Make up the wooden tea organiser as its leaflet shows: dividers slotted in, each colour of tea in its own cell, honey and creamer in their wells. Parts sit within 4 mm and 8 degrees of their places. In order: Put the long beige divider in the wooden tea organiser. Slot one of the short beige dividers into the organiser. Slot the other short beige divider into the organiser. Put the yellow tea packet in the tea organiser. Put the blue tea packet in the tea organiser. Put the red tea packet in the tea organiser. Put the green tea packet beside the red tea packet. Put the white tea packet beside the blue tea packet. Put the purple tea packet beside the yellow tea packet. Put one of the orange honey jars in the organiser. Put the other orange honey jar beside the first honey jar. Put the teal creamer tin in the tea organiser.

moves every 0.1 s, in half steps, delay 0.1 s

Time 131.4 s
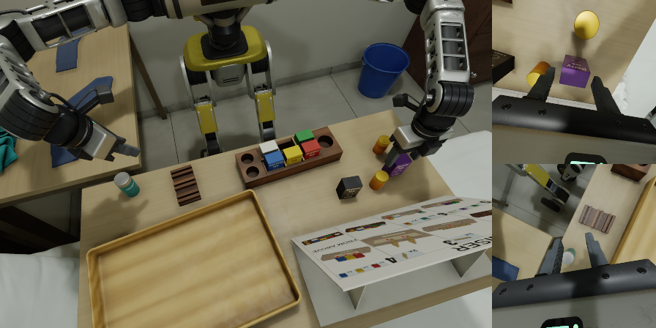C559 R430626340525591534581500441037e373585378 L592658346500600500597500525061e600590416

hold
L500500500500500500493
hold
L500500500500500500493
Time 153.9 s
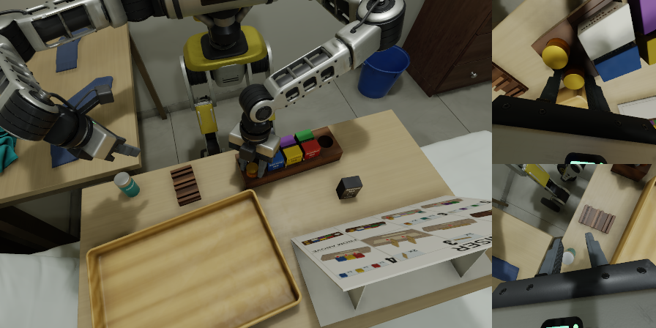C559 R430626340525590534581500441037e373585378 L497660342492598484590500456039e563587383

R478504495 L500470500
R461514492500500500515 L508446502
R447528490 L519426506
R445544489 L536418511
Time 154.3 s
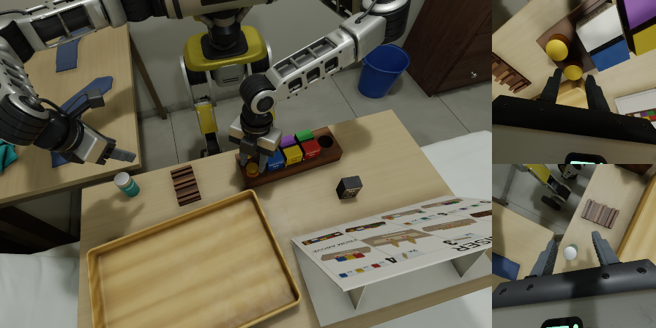C559 R423629338525590534581500441058e370586380 L499650343492598484590500455039e566582385

R452560491 L557422518
R466568494 L576432524
R478566495 L586444527
R489554496 L592454529e569478561
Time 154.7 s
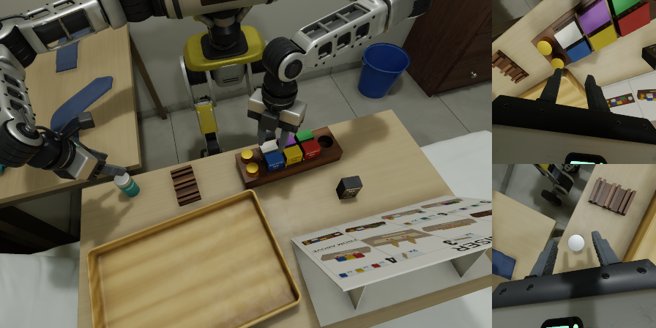C559 R415643337525590535581500441058e368591382 L514635347492598484590500456039e579575395

R496538499 L595462530
R500522500 L599470531
L602476530
R500502500 L600480529
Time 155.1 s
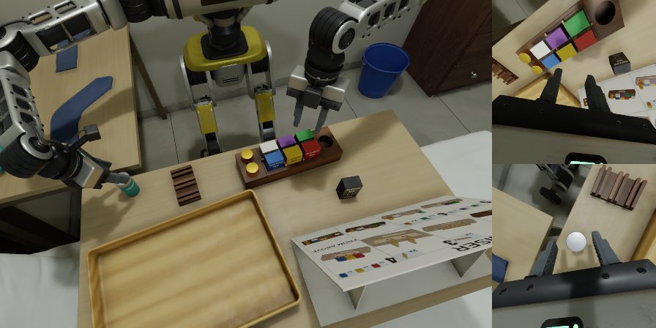C559 R414648337525590535581500441058e368592382 L535628354492598484590500456039e594574410

L599482531
L601486532
L603488532e536510578
L603492532
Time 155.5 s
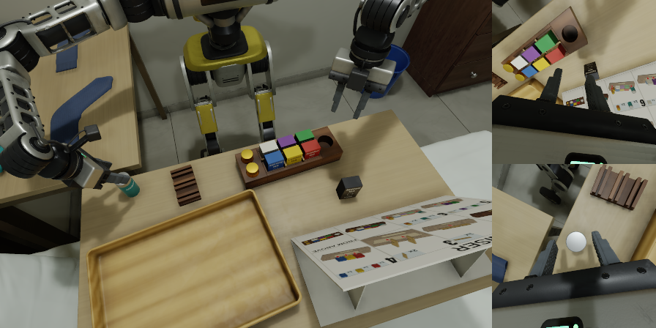C559 R414648337525590535581500441058e368592382 L557624360492598484589500455039e604577427

L601494532501500498500
L602498530
L604500530
L598504528
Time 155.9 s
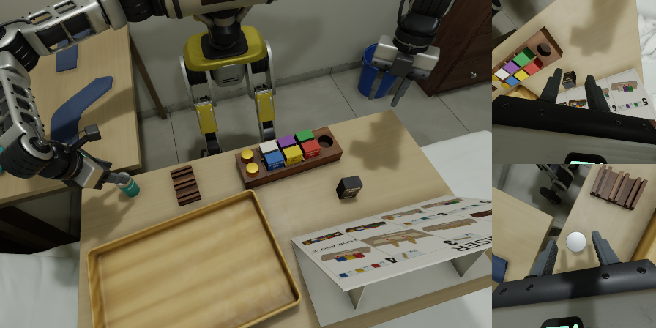C559 R414648337525590535581500441058e368592382 L579624367492598484589500455039e608582442

L587508525
L567512521
L544516514
L523512507
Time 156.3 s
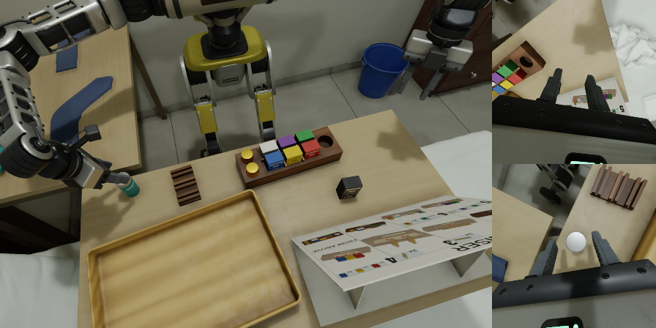C559 R414648337525591534581500441058e368592382 L593626372492598484589500455039e609586450

L510506503
hold
hold
hold
R502516501
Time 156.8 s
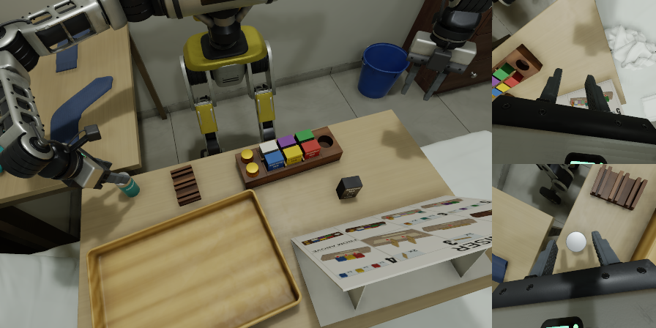C559 R414648337525591534581500441058e368592382 L595627372492598484589500455039e609586451

R502532501
R502548501
R502552501
R500538500498500499500
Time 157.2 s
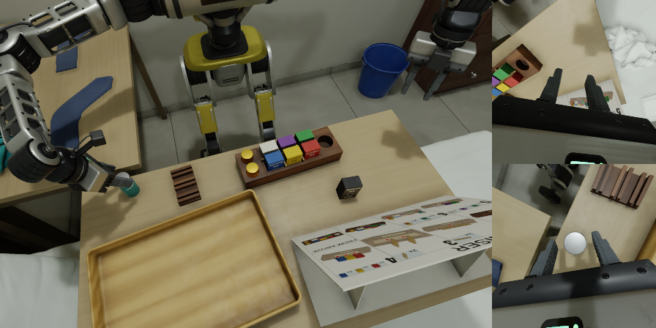C559 R415656337525590535581500441058e369595381 L595627372492598484589500455039e609586451

R498516499
hold
R500500500
R500500500500500500460
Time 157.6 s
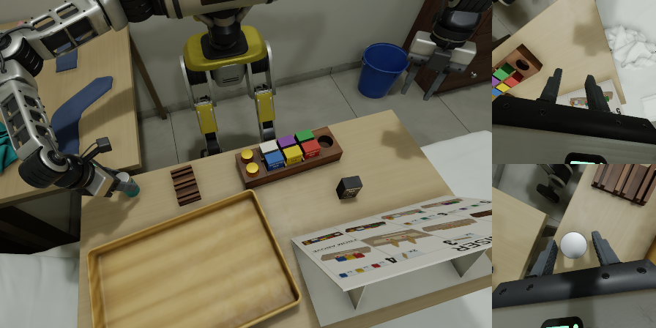C559 R415659337525591534581500441058e369595381 L595627372492598484589500455039e609586451

R500500500500500500460
R500500500500500500460
R500500500500500500490
R500500500500500500490
R500500500500500500490
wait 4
R504480501500502500500e498484499
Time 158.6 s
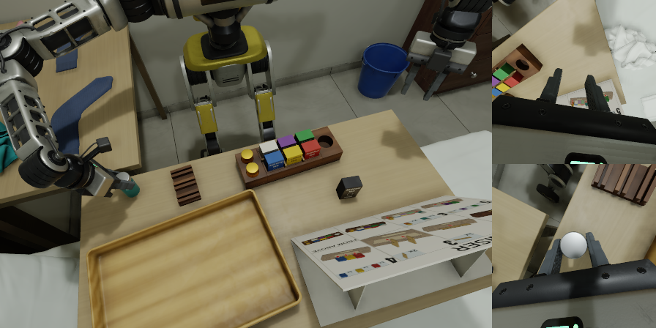C559 R415659337525591534581500441039e369595381 L595627372492598484589500455039e609586451

R510460501500504500500e497480503
R534444506500510500500
R559442512502516501500
R583448517500520500500
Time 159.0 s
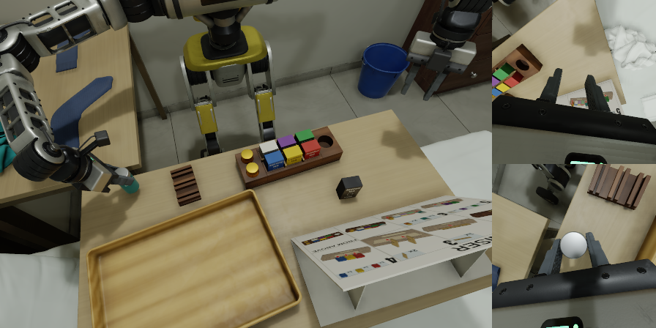C559 R419651338527591532577500437039e369592382 L595627372492598484589500455039e609587451

R597460520500520500500
R600468523500518500500
R602474521501518498500
R602478521501518498500e533484468
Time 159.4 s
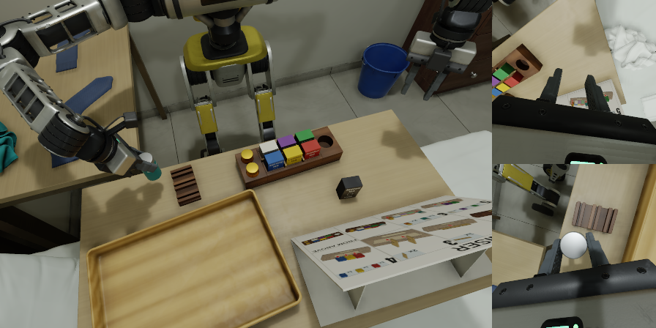C559 R440642342530591528568500426039e373590377 L595627372492598484589500455039e609587451

R604482522501518498500
R604484522500518500500
R604486522500516500500
R604488522501516498500
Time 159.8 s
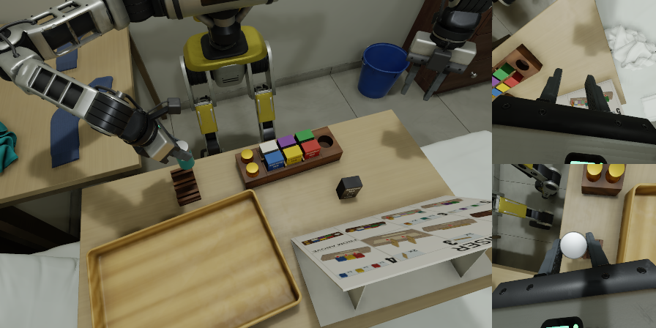C559 R462639347534591524557500418039e383587369 L595627372492598484589500455039e609587451

R604490522501518498500
R604492522500518500500e566484464
R604492522498516499500e573480466
R604494522498516499500e578482470
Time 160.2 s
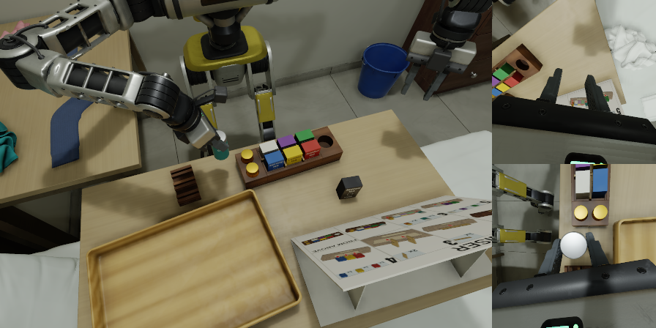C559 R485637352537591520547500412039e397584361 L595627372492598484589500455039e609586451

R604496522500518500500e584486474
R604496522501518498500e588484479
R604498522499516497500
R604498522498516499500
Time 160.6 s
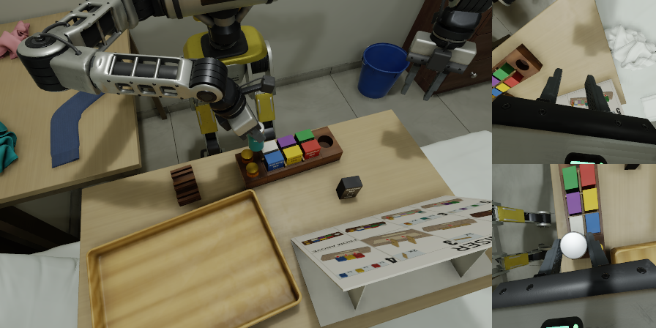C559 R507636357539591515536500407039e417580356 L595627372492598484589500455039e609587451

R604500522500518500500
R604502522501520498500
R603504520501520498500
R603506520498520499500
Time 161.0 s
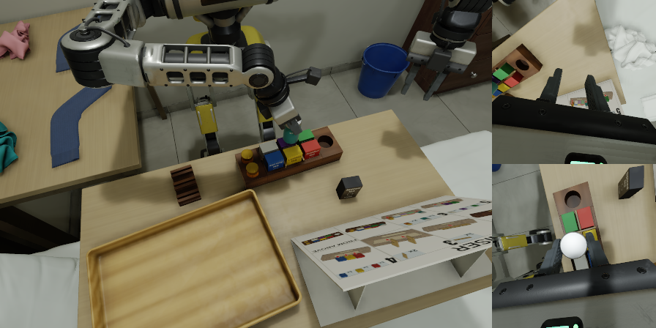C559 R530636362541591510523500403039e438579357 L595627372492598484589500455039e609587451

R598512520498520499500
R575526515498520499500
R546540506500516500500
R521542500501510498500
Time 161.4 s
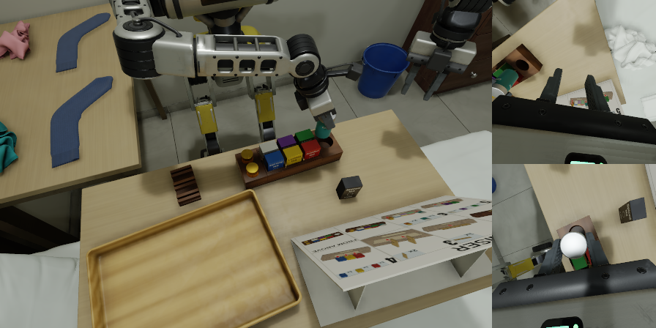C559 R548641366541591503509500400039e455581361 L595627372492598484589500455039e609587451

R504534499
R498520499
hold
hold
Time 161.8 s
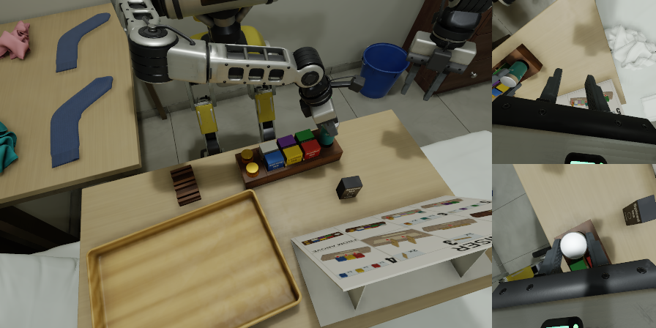C559 R549646365542591502506500400039e455583361 L595627372492598484589500455039e609587451

hold
R500504500
R500510500
R500518500
R500524500
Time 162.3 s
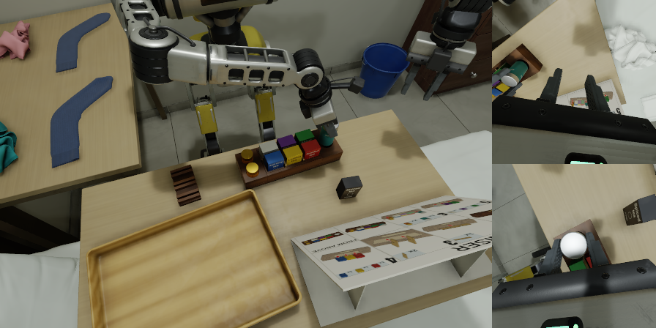C559 R549648365542591502506500400039e456584361 L595627372492598484589500455039e609587451

R500532500
R500536500e506510502
R500530500e506506502
R500520500e502506501
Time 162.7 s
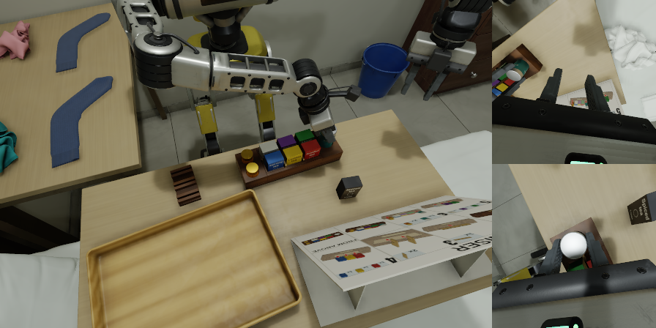C559 R549655365542591503506500400039e457587361 L595627372492598484589500455039e609587451

Re500504500
hold
hold
hold
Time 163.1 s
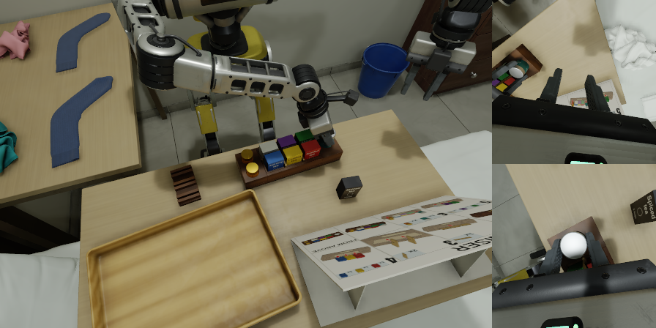C559 R550656365543590502506500400039e457587361 L595627372492598484589500455039e609587451

R500502500499500502515
R500502500499500502508
hold
hold
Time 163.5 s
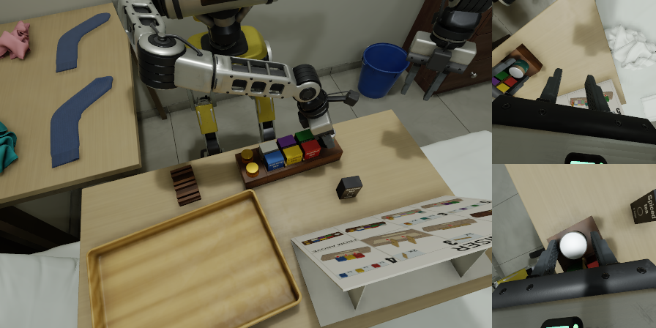C559 R549657365542591502506500400047e457587361 L595627372492598484589500455039e609587451

R500496500
R500478500
R500454500
R497428501500500500503
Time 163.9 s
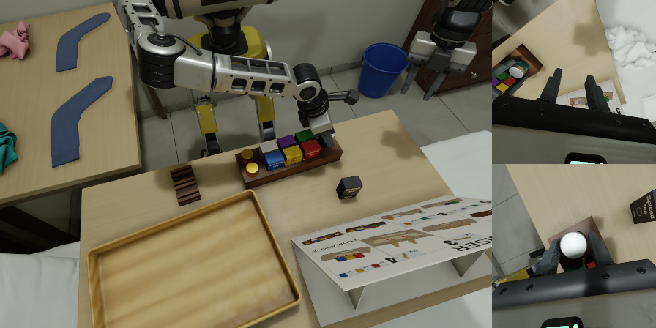C559 R549654365542591502506500400047e456585361 L595627372492598484589500455039e609587451

R493408502500500500512
R480400504
R461404511500500500511
R443426514
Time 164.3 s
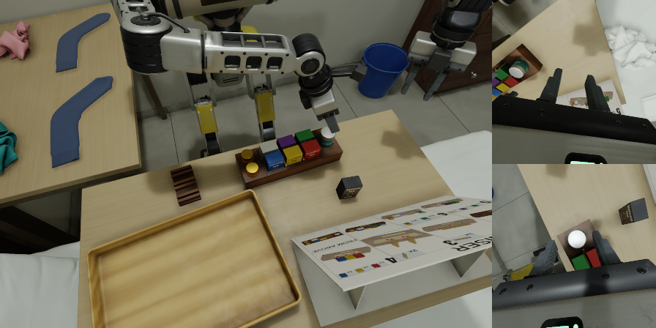C559 R546634366542591502506499400070e450574361 L595627372492598484589500455039e609587451

R434454517
R447484515
R465502510
R484508505
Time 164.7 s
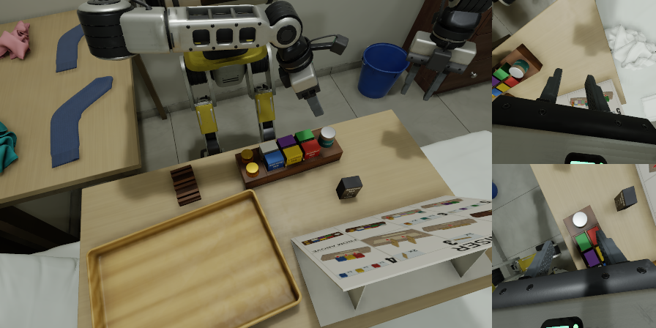C559 R535626369542591502506499400070e440569360 L594627372492598484589500455039e609587451

R494504500
hold
hold
hold
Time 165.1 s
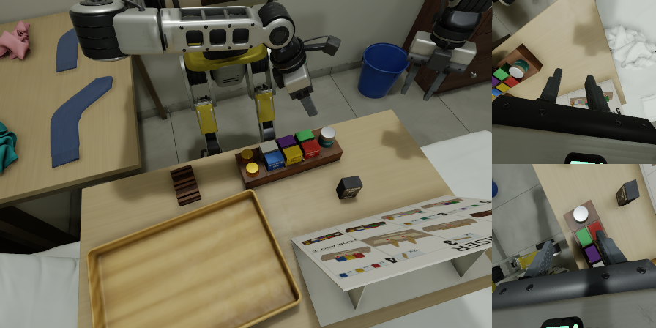C559 R533626370542591502506499400070e439569359 L595627372492598484589500455039e609587451

hold
hold
hold
hold
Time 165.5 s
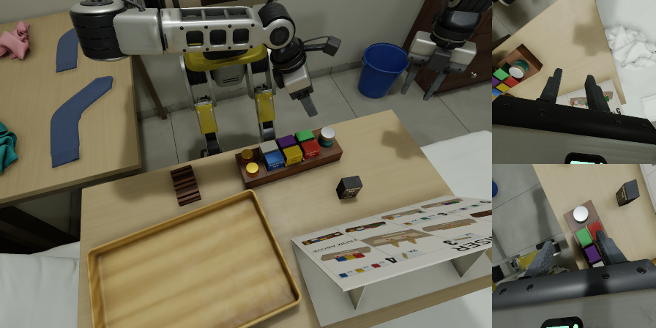C559 R533627370542591502506499400070e439569359 L595627372492598484589500455039e609587451

hold
hold
hold
hold
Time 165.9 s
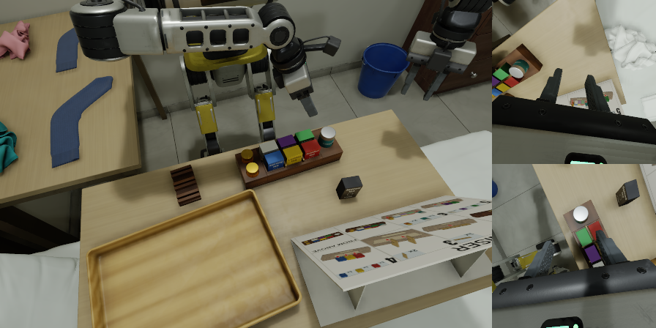C559 R533627370542591502506499400070e439569359 L595627372492598484589500455039e609587451

done
